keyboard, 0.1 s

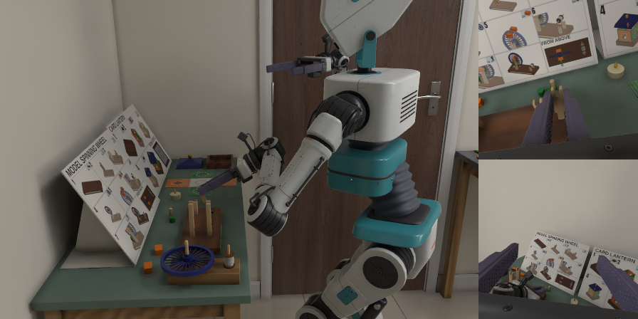R 140 163 1479, -85 7 -52, -52 2 86, 128. L -126 509 1272, -87 48 -5, 0 11 99, 17. Base. Camera 1354, -1 31 95, 100 2 0

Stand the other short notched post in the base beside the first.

L> d9 f3 s10 j3 x17
